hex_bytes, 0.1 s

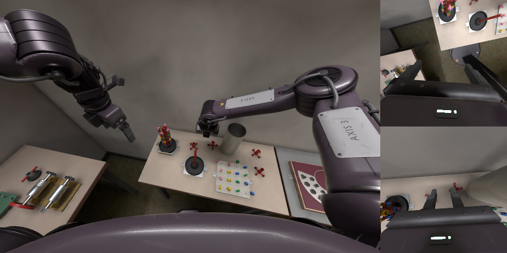R 97 594 434, 9 89 46, 98 -1 -19, 34. L -246 353 259, 0 100 0, 87 0 -49, 110. Base. Camera 757, 0 78 62, 100 0 0

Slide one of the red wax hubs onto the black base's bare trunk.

78974F8898D78626A4AFE800800800800800800000800800800
